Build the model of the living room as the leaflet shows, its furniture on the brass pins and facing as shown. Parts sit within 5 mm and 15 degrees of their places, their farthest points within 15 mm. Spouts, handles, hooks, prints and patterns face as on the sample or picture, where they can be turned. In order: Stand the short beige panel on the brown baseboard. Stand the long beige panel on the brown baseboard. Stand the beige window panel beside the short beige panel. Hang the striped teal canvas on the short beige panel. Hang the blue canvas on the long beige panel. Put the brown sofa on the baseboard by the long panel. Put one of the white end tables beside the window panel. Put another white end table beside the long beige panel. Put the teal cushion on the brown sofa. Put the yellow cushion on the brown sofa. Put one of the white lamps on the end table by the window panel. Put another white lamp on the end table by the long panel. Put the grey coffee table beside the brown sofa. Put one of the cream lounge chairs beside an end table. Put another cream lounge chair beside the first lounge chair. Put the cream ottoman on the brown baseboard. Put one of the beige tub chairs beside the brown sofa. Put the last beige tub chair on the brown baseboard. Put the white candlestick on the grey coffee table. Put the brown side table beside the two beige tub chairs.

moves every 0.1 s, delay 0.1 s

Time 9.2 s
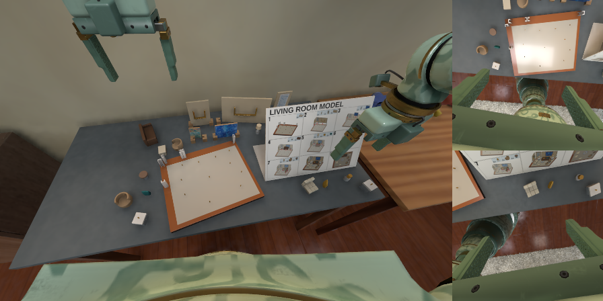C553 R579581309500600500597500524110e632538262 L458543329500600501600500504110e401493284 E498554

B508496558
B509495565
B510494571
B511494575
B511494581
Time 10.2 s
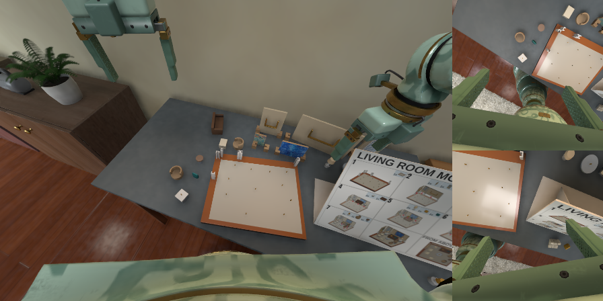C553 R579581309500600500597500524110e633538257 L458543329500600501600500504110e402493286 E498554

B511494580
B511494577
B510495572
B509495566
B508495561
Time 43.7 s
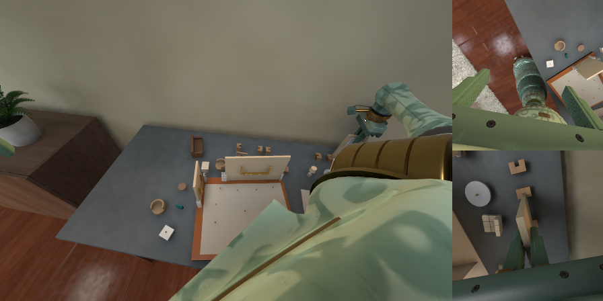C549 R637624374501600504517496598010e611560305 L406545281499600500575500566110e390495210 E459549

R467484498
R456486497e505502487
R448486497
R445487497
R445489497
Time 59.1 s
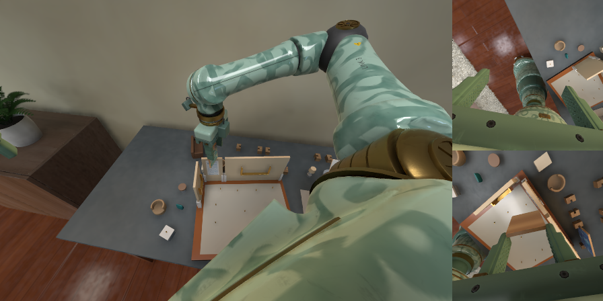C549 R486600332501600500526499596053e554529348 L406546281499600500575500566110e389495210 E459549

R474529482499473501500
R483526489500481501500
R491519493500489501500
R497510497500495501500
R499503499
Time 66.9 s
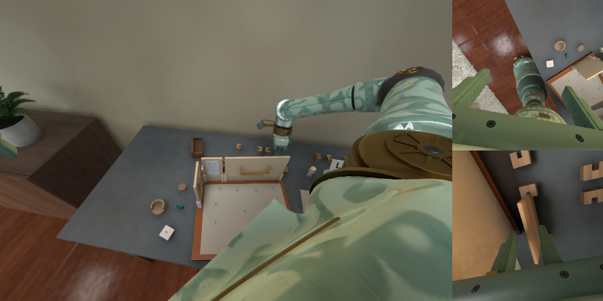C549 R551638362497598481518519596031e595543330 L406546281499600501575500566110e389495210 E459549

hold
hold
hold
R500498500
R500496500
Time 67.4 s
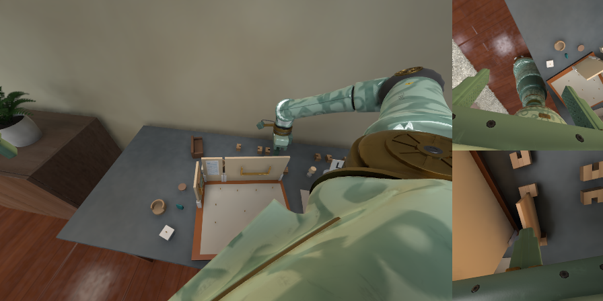C549 R551638362497598481518519596000e595543330 L406546281499600500575500566110e389495210 E459549

R500494500502500500500
R500493500506500499500
R500492500509500498500
R500491500510500498500
R500493500508500499500
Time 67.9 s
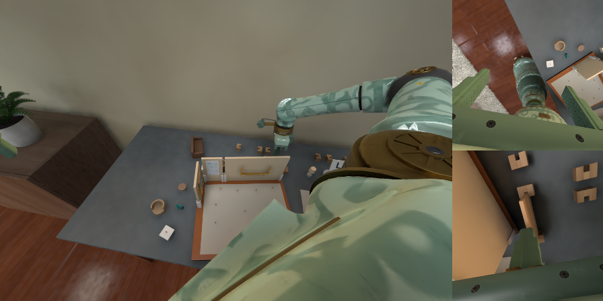C549 R551634362499599490518510598000e598542327 L406546281499600500575500566110e389495210 E459549

hold
R500499500501500500500
hold
hold
R500491499
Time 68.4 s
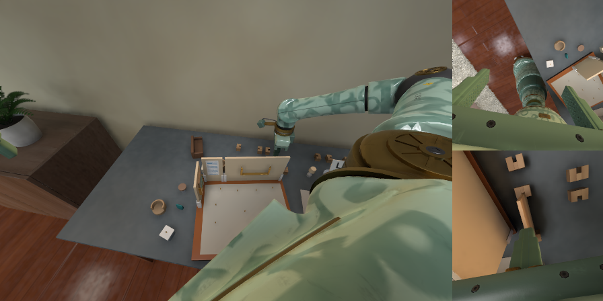C549 R551633362499600495518505598000e600541325 L406546281499600500575500566110e389495210 E459549

R500482499
R500475500
R499471500
R500463499e509499488
R500453497e510499486
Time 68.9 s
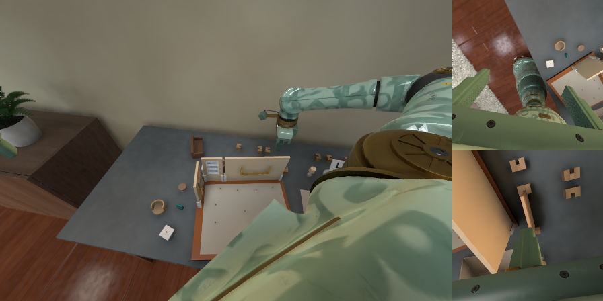C549 R551622362499600496518504598000e603540322 L406546281499600500575500566110e389495210 E459549

R501447494501499500500e512499484
R502446490e511499485
R500448481501497500500e510501486
R494455473501494499500
R482469465501491499500
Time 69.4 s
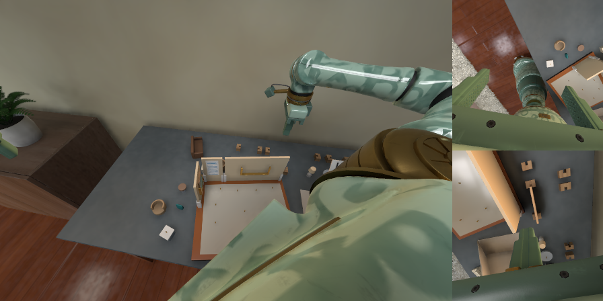C549 R551595356499600498515502599000e609540314 L406546281499600500575500566110e389495210 E459549

R470483462501488500500
R461501467501488500500
R457516477500490500500
R462528490
R470533499
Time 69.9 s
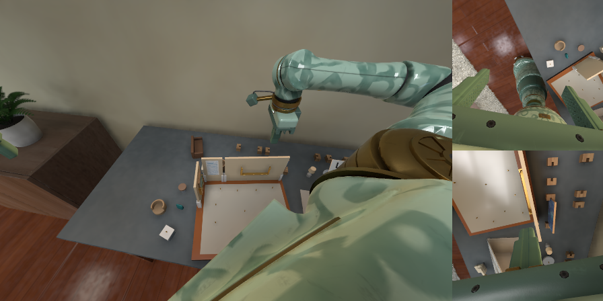C549 R534594341500600500497500600000e605538320 L406546281499600501575500566110e389495210 E459549

R482530503
R490522502
R496512500
hold
R500501499500499500500
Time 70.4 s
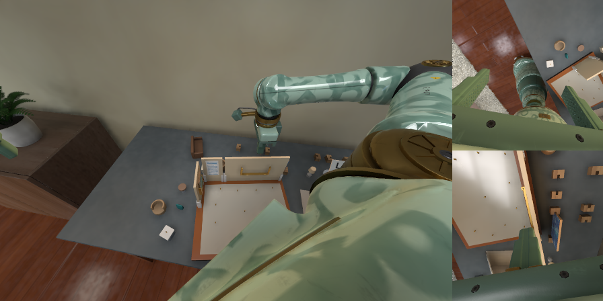C549 R527605342500600500497500600000e597539328 L406546281499600501575500566110e389495210 E459549

hold
R501499500500500500500
R506496504499502500500
R513492509498503500510
R521489515497504500509
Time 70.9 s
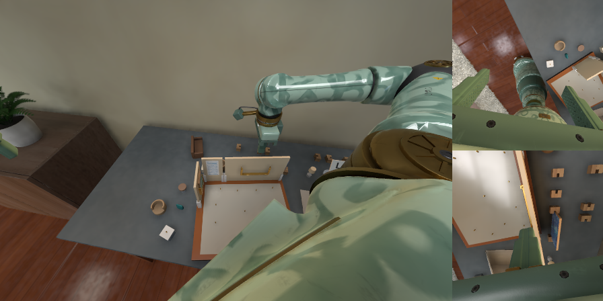C549 R529604343500600499498501600000e598539328 L406546281499600500575500566110e389495210 E459549

R528490520496505500512
R533501523496506500500
R535514524496506500518
R531527521496505500500
R527535518496505500500e500504498
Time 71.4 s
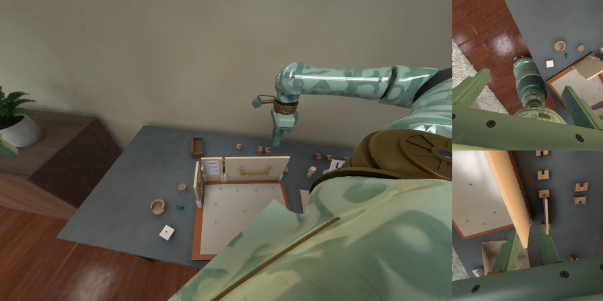C549 R545607355499600491508509599028e605539320 L406546281499600501575500566110e389496210 E459549

R521541514497505500500e496505504
R516544511497504500500e492505508
R510542508498503500500
R506537505499502500503
R503528502
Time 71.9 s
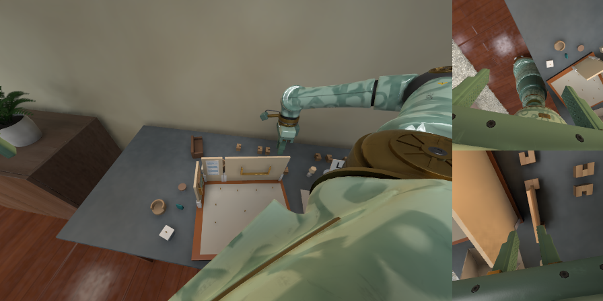C549 R553626360498599485514515598029e602540323 L406546281499600501575500566110e389495210 E459549

R501520500500501500500
R500510500
hold
hold
hold
hold
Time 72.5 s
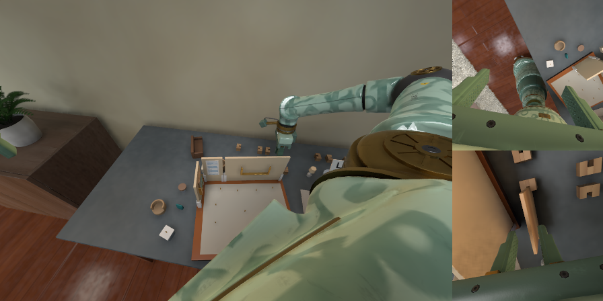C549 R553633361498599485515515598031e599542326 L406546281499600501575500566110e389495210 E459549

R500505500
R500511500500501500500
R501514500
R501513500
hold
R500502499
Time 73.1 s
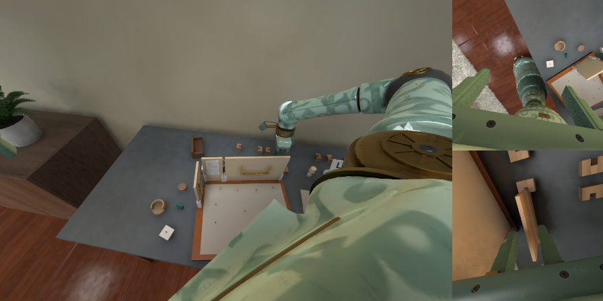C549 R553639361498599485516515597031e597543328 L406546281499600500575500566110e389495210 E459549

hold
R500500499501500500469
hold
hold
hold
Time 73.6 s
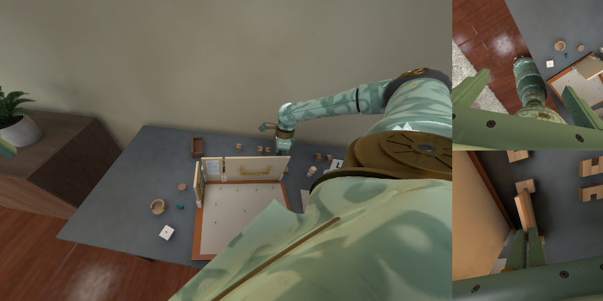C549 R553639361498599486517514598005e597543328 L406546281499600500575500566110e389495210 E459549

R500498499499500500500
R500496499
R500494499501500500500
R499493498505500499500
R499491498508500499500
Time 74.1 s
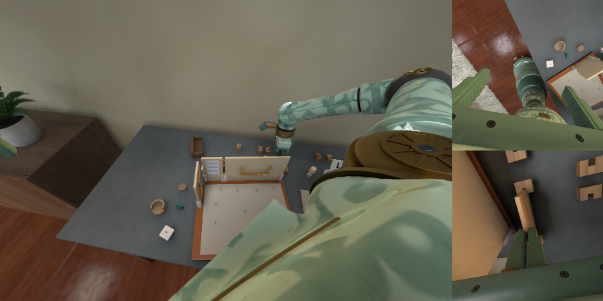C549 R553638361498599488517513598005e598543327 L406546281499600500575500566110e389495210 E459549

R500490499509500499500
R500492500507500499500
R500496500504500499500
hold
R500500500
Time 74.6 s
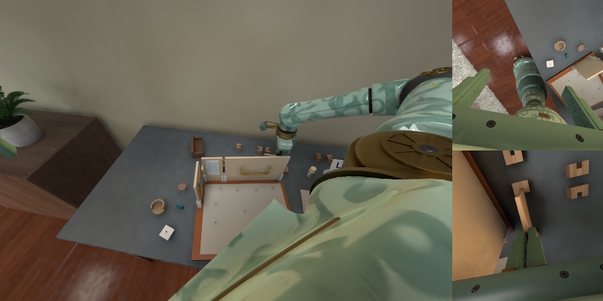C549 R553635361500600500517500599005e602541324 L406546281499600501575500566110e389495210 E459549

hold
R500495500
R500487500
R500479500
R500475499
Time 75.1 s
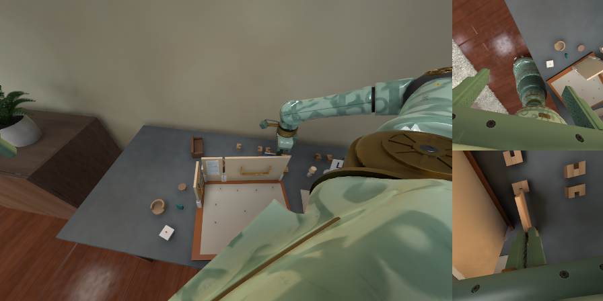C549 R553630361500600500517500599005e603540322 L406546281499600500575500566110e389495210 E459549

R500467498e510499488 Le500499500
R498458498500499500500
R496450495500498500500
R495447491499496500500
R492446485499494500500
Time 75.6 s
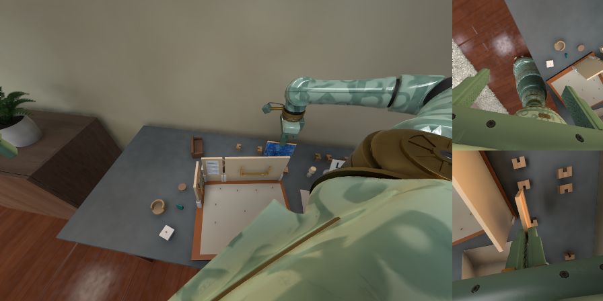C549 R552611360500600501515499599005e607539317 L406546281499600500575500566110e389495210 E459549

R488450478499491500500
R482458471500491500500
R473469465500493500500
R465485465499495500500
R460504469
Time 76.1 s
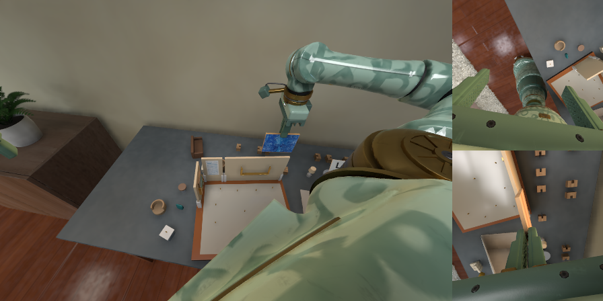C549 R543590346500600502502498600005e609537314 L406546281499600500575500566110e389495210 E459549

R462521480499498500500
R470532496500497500500
R481532505500497501500
R489527506500498501500
R495517503500499501500
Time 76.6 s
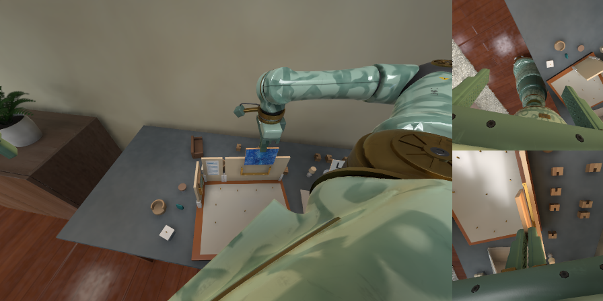C549 R528602341501600500497500600005e599539327 L406546281499600500575500566110e389495210 E459549

hold
R500501500
hold
hold
R501501501
R501503502
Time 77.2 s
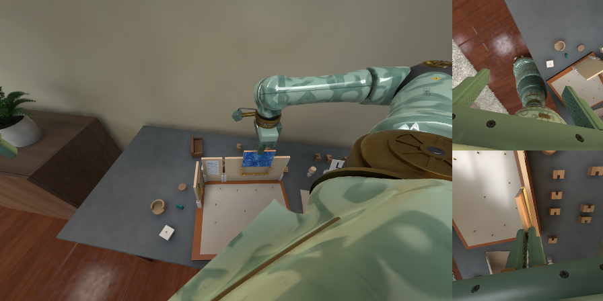C549 R527605342500600500497500600005e598540328 L406546281499600500575500566110e389495210 E459549

R501504503
R500504503500501499500
R501504503
R501505502
R500505501
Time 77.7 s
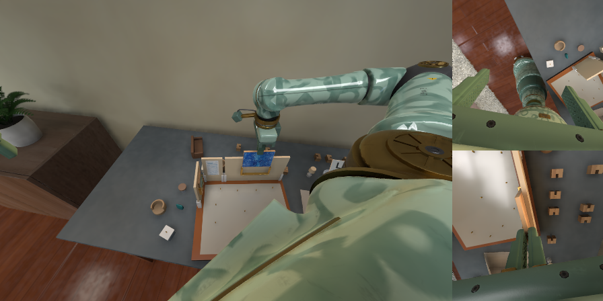C549 R528607343501600500498500600005e597540329 L406546281499600500575500566110e389495210 E459549

R500505500
R500505500
R500506500
R500506500
R500506500
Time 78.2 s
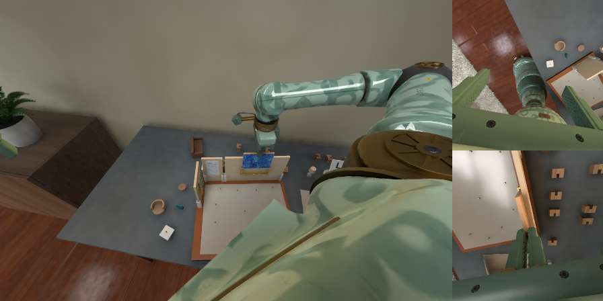C549 R528610344501600500498500600005e597540329 L406546281499600501575500566110e389495210 E459549

R500505500
R501505500
R501505500
R500505500500500500500
R500506500
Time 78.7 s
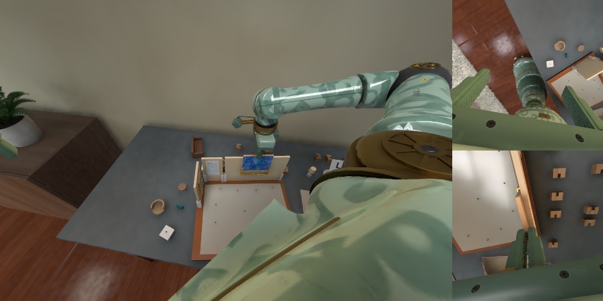C549 R528613344501600500498500600005e596541329 L406546281499600501575500566110e389495210 E459549

R500506500
R501506500
R500505499
R500505499
R500500500
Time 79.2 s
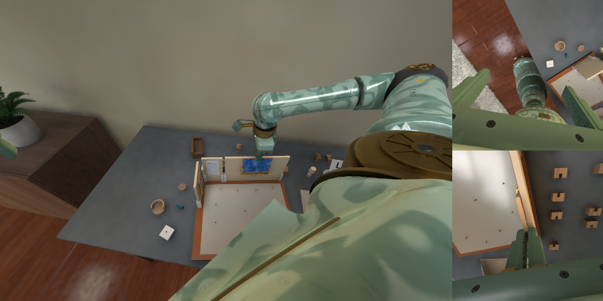C549 R528616344501600500498500600005e595542330 L406546281499600501575500566110e389495210 E459549

hold
hold
hold
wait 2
R500500500500500500511
R500499500
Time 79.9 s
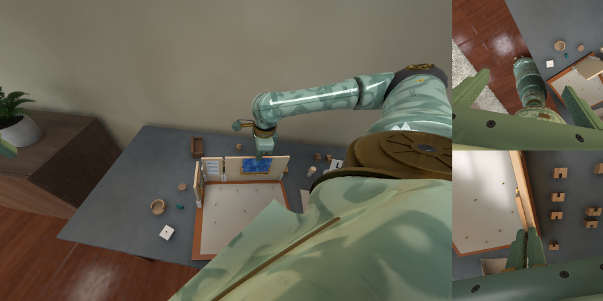C549 R528616344501600500498500600005e595542330 L406546281499600501575500566110e389495210 E459549

hold
R500499499
hold
hold
hold
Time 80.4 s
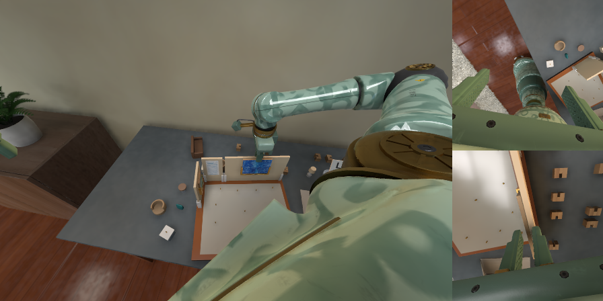C549 R528616344501600500498500600016e595542330 L406546281499600501575500566110e389495210 E459549

hold
hold
R500491500
R498483501
R490478505500499502500
R481479511500498505503
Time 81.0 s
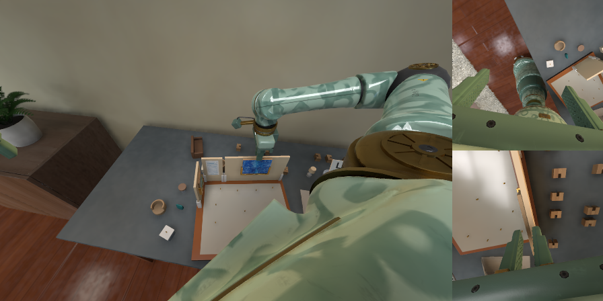C549 R527613344501600500498500600016e596541329 L406546281499600500575500566110e389495210 E459549

R468485520500497507500
R458493525499497509504
R452501527499497509500
R452507526500497507505
R453513524501498505500
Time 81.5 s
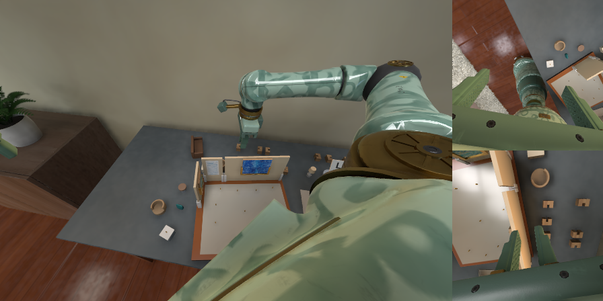C549 R508607355488599498492501600028e582544339 L406546281499600500575500566110e389495210 E459549

R455518523501499504504
R456522523e458512515
R458525522500499502500e457513512
R459527521500499504500e459516508
R460530520500498506500
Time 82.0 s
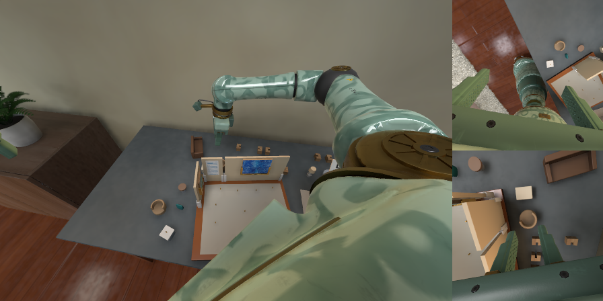C549 R487616366483598497490501600032e564549346 L406546281499600501575500566110e389495210 E459549

R462533520501497508500
R464535520501497509503
R469535518500498508500
R474534514500498507500
R484528509501498505500
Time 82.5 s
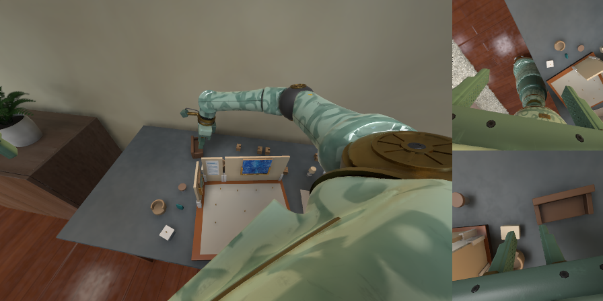C549 R466635377470595494486501599035e541563345 L406546281499600500575500566110e389495210 E459549

R492522505501499503500
R498512502
hold
hold
hold
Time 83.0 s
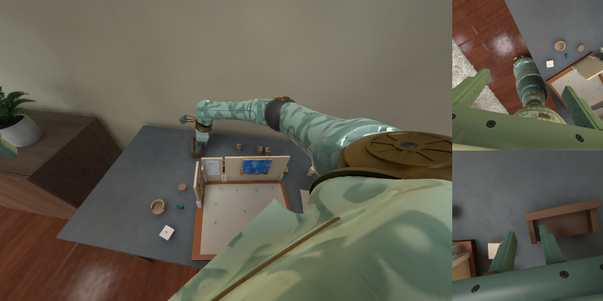C549 R463642379466594495485500599035e538567343 L406546281499600501575500566110e389495210 E459549

R500506501500501500500
R500512503500502500500
R500517503
R500518502
R500518500
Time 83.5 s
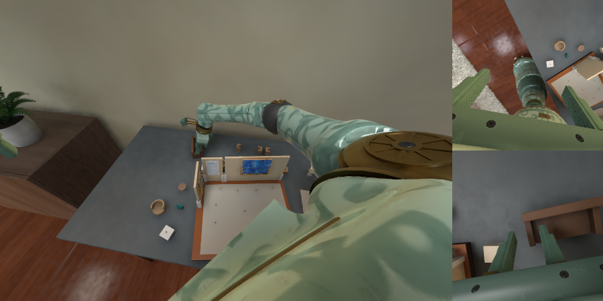C549 R463646380466594495486500599035e535569342 L406546281499600500575500566110e389495210 E459549

R501513500
R500507499
hold
R500500500
R501500500500500500465
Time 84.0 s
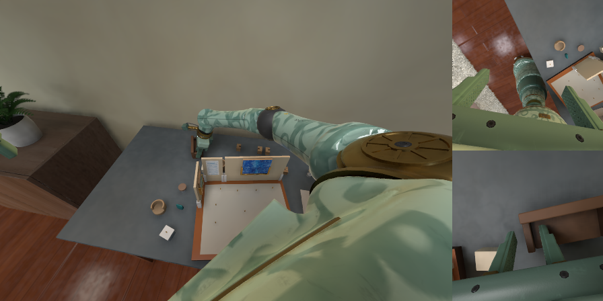C549 R462653380466594495486500599035e532572340 L406546281499600501575500566110e389495210 E459549

hold
hold
hold
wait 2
R500489500
R500477500
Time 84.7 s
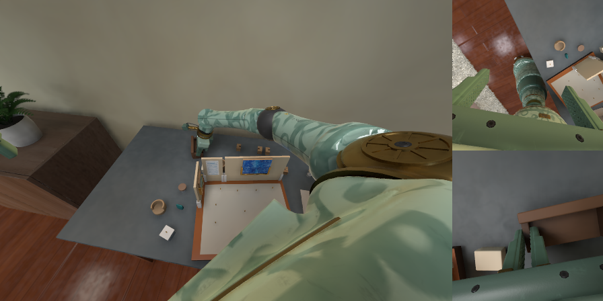C549 R463653380466594495486500599010e533572340 L406546281499600500575500566110e389495210 E459549

R500463499501501500500e517479512
R499454497500502500500e518473513
R498447495500504500500
R497445492500506501500
R495445487500508501500
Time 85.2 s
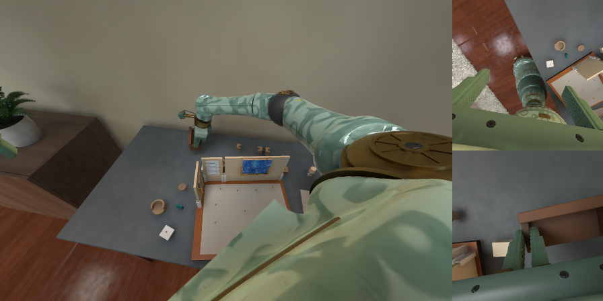C549 R462631379466594497491500600010e543559346 L406546281499600500575500566110e389495210 E459549

R494446482500511500500
R491450476500515500500
R489455470500519500500
R487461463500524501500
R486469458500527501500
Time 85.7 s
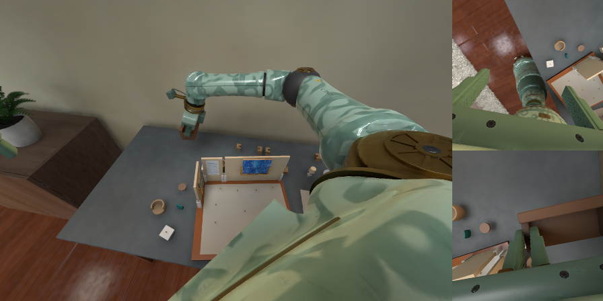C549 R459608368466594505513499599010e547549348 L406546281499600500575500566110e389495210 E459549

R486476453500529501500
R488481451500531500500
R492484448500532500500
R497485448501531501500e468473497
R504487447501531501500
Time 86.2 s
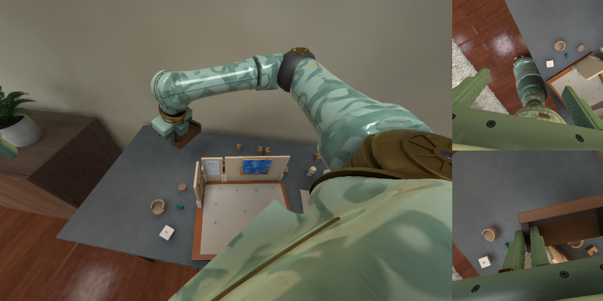C549 R453596345473594521561500579010e538539349 L406546281499600500575500566110e389495210 E459549

R513489448500530500500
R523493450500528500500
R531498455500525500500
R540510466500522500500
R545521478500520500500
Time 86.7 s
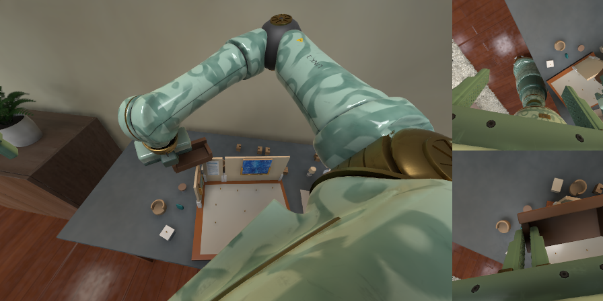C549 R464593317487594532593500536010e524523345 L406547281499600500575500566110e389495210 E459549

R544531491500516500500
R541537502500512499500
R539540510500508499500
R537541514500506499500
R534541517500505499500
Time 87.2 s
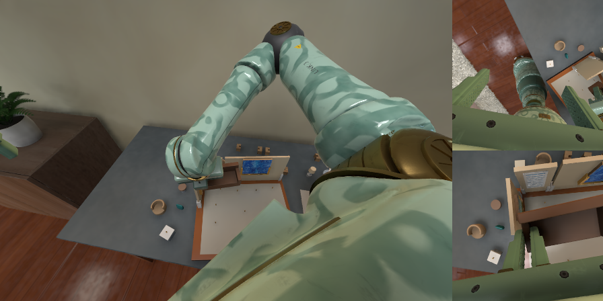C549 R485611317495594534599500513010e534534348 L406546281499600501575500566110e389495210 E459549

R532541518500504500500e545540503
R531542519500503500500e550544498
R531542519500503500500e549541492
R528538517500503500500e539529490
R524533514500503499500e531522490
